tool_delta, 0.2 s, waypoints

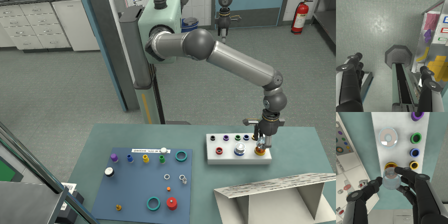R 311 817 586, 0 100 1, 7 -1 100, 38, tips 0 -29 145, 23 14 147, 0 27 146, -23 14 147. L 256 710 1288, 0 100 0, -14 0 -99, 126, tips 0 76 145, 23 -74 147, 0 -74 147, -23 -74 147. Base. Camera 945, -9 71 70, 99 12 0

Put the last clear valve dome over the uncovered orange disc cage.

R500500501499500500485t500507499i500497499m500496499r500495498 L500500500500500500500 B500500500
